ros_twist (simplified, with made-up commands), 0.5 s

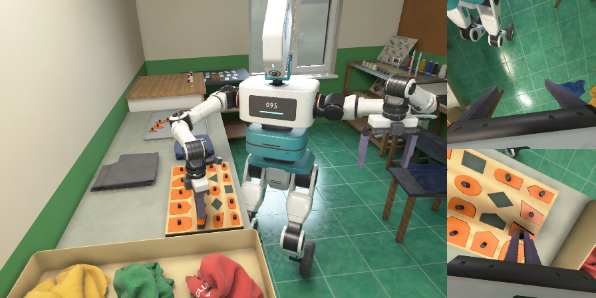R 575 -132 833, 0 0 -100, 70 71 0, 13. L 320 430 1015, 0 0 -100, -35 94 0, 128. Base. Camera 1298 320 1529, -80 -39 -46, -41 91 -4

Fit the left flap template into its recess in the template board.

right_twist: {linear: {x: -0.002, y: -0.003, z: -0.043}, angular: {x: 0.00, y: 0.00, z: 0.00}}
right_gripper: {position: 0.007}
left_twist: {linear: {x: 0.000, y: 0.000, z: 0.000}, angular: {x: 0.00, y: 0.00, z: 0.00}}
left_gripper: {position: 0.128}
cmd_vel: {linear: {x: 0.000, y: 0.000}, angular: {z: 0.000}}
